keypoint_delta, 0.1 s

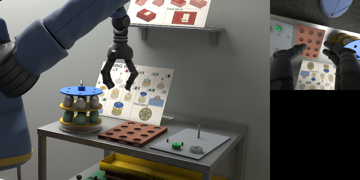R -53 317 1685, 1 100 3, -94 0 34, 54, tips 0 -39 177, 15 37 178, -15 38 178. Base. Camera 1358, 1 20 98, 100 -4 0

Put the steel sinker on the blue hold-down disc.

R546520477504500509498501489t500500500i500500500m500500500 B500500500
